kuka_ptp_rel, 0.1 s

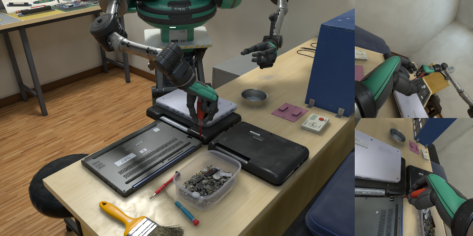R joints 76 12 -64 54 91 -79 -70, 581 6 101, 5 -5 -100, -21 98 -5, 9, tips 16 33 124, 24 58 125, 6 57 125, -10 43 56, -22 42 51. L joints -66 58 32 138 41 22 95, 363 212 207, 37 -93 -2, -93 -36 -3, 42, tips 15 -18 124, 23 -75 126, 6 -75 125, -10 -40 66, -21 -39 60. Torso joints 227. Base. Camera 1373 -137 584, -85 8 -51, 11 99 -2

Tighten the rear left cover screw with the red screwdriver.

R: PTP_REL {A1 -0.05, A2 -0.21, A3 -0.01, A4 -0.49, A5 -0.04, A6 0.09, A7 -0.33}
R: GRIP(0.6)
L: GRIP(42.0)
